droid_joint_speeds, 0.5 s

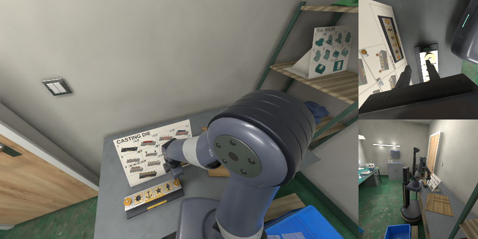R joints -49 22 118 1 39 101, 255 231 138, -1 1 -100, -80 -61 0, 40. Torso joints 537. Base. Head 9 45. Camera 21 167 765, 70 11 -71, 16 -99 0

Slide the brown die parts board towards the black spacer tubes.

[0.99, 0.11, -0.04, 0.02, -0.07, -1.74, 0.64, 0.000, 0.000, 0.000, 0.000, 0.00, 0.00]
